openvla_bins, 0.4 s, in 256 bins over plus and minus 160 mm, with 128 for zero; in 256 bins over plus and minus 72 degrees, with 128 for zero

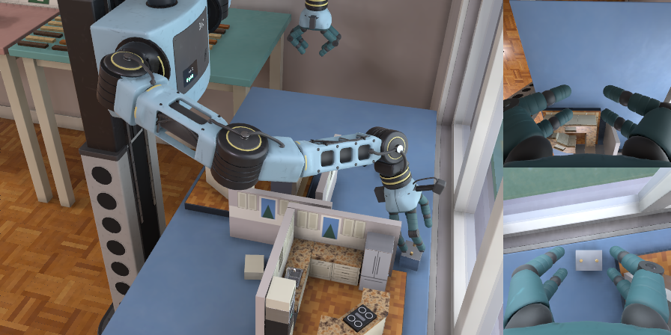R 347 140 1196, 39 84 39, -42 54 -73, 62, tips 19 -39 131, 19 39 131, -19 39 131, -19 -39 131. L 171 -315 1570, 1 81 59, 96 16 -23, 37, tips 19 27 111, 19 -27 111, -19 -27 111, -19 27 111. Base. Camera 894, 0 -81 -59

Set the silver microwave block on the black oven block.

127 135 131 128 128 128 142 128 128 128 128 128 128 128 128 128 128 128 128 128 128 128 128 128 128 84 128 128 128 128 128 128 128 128 128 128 128 128 128 128 128
